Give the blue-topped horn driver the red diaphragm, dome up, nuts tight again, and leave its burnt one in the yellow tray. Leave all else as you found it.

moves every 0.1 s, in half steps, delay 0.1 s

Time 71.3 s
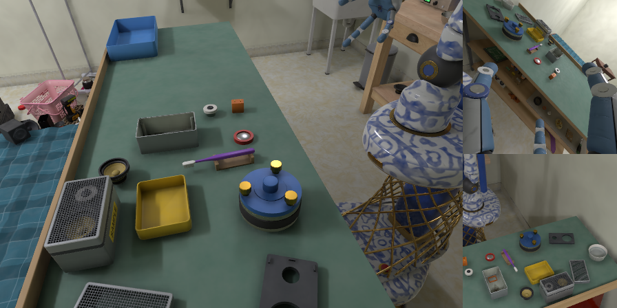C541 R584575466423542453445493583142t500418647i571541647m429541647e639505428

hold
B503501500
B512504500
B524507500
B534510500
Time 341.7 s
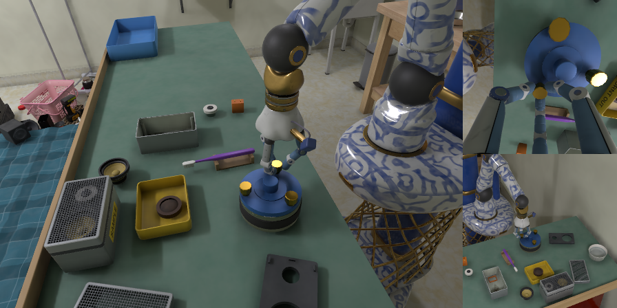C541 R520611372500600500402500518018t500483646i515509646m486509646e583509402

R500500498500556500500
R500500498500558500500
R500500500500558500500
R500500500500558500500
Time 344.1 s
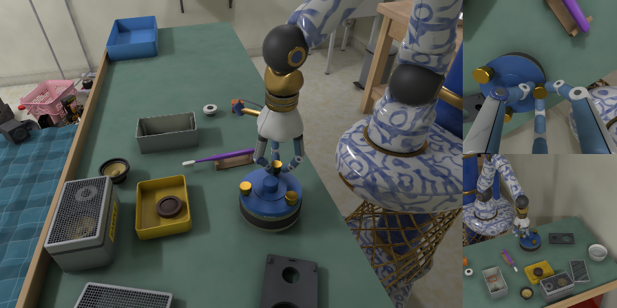C541 R520611372500600500587500549018t500483646i515509646m486509646e585509398

hold
R500498500500498500500t500509497i490493495m510493495
R500496500500494500500t500501500i499500500m501500500
R500494500500488500500t500499500i501500500m499500500
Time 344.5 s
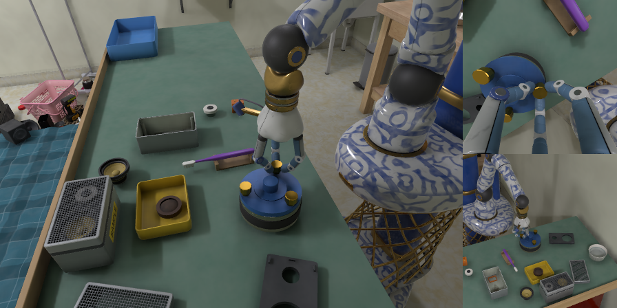C541 R520611372500600500586500551020t500482647i516509647m485509646e585509398

R500492500500474500500t500499499i501501499m499501499
R500492500500440500500t500498499i501500499m499501499
R500496500500408500500t500498499i502501499m498501499
R500500500500392500500t500497500i502501500m498502500
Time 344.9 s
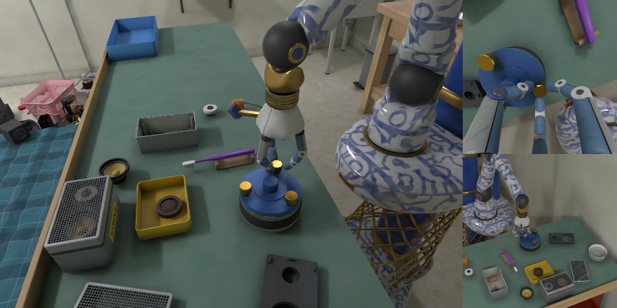C541 R520610372500600500558500581025t500479646i518510646m483510646e585509399

R500500500500388500500t500498500m499501500
R500500500500388500500m499501500
R500500500500388500500t500499500m499500500
R500500502500388500500i501500500m498500501
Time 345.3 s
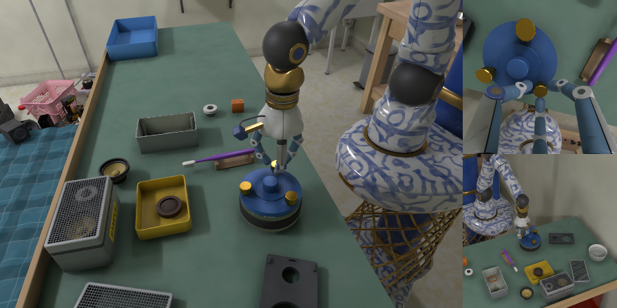C541 R520610372500600501480499598028t500477646i519511646m481511646e584509401

R500500502500388500500
R500500500500388500500
R500500500500388500500
R500498500498388500500
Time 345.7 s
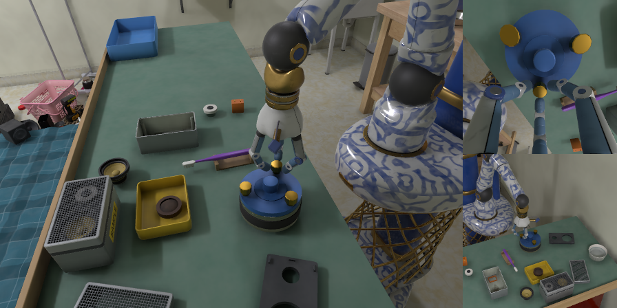C541 R520610372500600501414499551030t500477646i520511646m480511647e584509402

R500498500498388500500
R500500500500388500500
R500500500500388500500
R500500500500388500500
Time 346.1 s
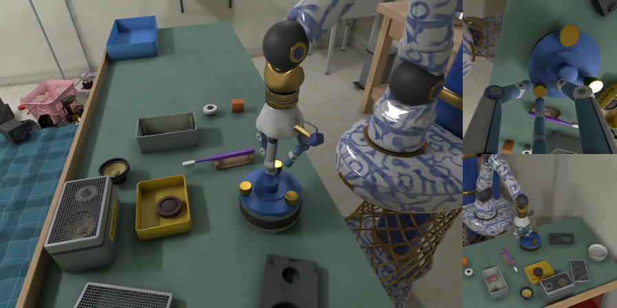C541 R520610372500600500405500470030t500477646i520511646m480511647e583508403

R500500500500390500500
R500500500500388500500
R500500500500388502500
R500500500500388502500
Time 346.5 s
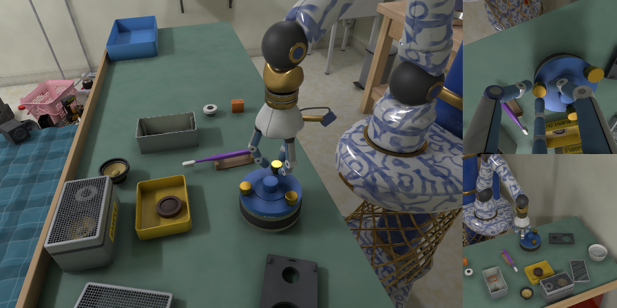C541 R520610372500600500457500410030t500477646i520511646m480511647e583508404

R500498500500388500500
R500498500500390500500
R500500500500388500500e502500498
R502500500500388502500
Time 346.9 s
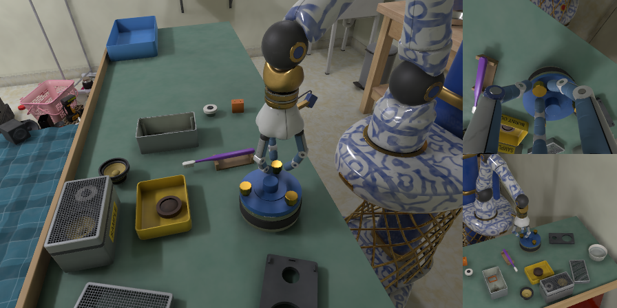C541 R520610372500600500538500408030t500477646i520511646m480511647e582509405

R500500500500388502500
R500500502500388500500
R500502500500388500500
R500506500500388502500
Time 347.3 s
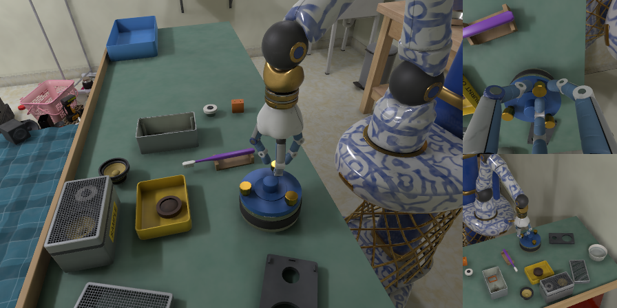C541 R520610372500600500594500466030t500477646i520511646m480511647e582509405

R500506500500396502500
R500504500500434500500
R500502500500476500500
R500500500
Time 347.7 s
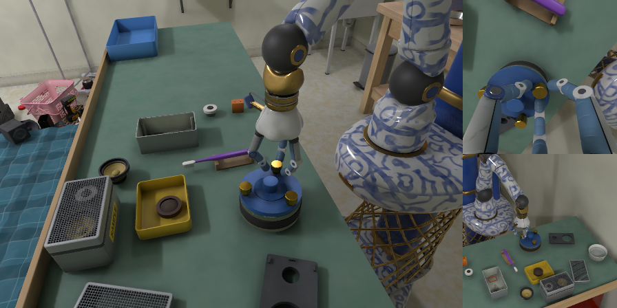C541 R520611372500600500599500515030t500477646i520511646m480511647e581509406

hold
Rt500502500i498499500m502499500
Rt500504500i497498500m504498500
Rt500504500i497498500m504498500
Rt500504500i496498500m504498500
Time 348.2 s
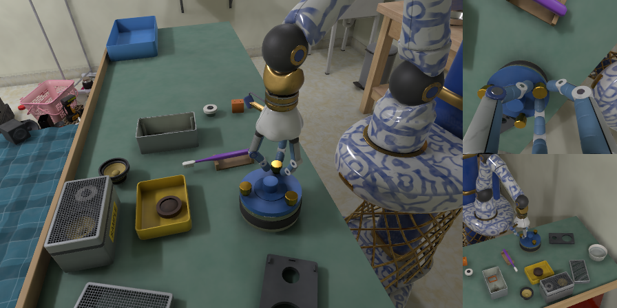C541 R520611372500600500599500515024t500480646i518510646m483510647e581509406

Rt500499500i496498500m504498500
Rt500501500i500501500m501500500
Rt500507497i492496496m508495496
Rt500514494i484491491m516491490
R500500500500504500500t500517491i479488487m522488486
R500498500500524500500t500516492
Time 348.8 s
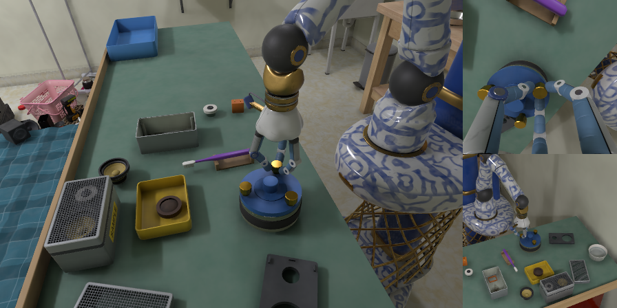C541 R520611372500600500599500514019t500482646i516509646m485508646e581509406

R500498500500546500500m520489488
R500498500500556500500
R500498502500558500500m519488488
R502498502500560500500
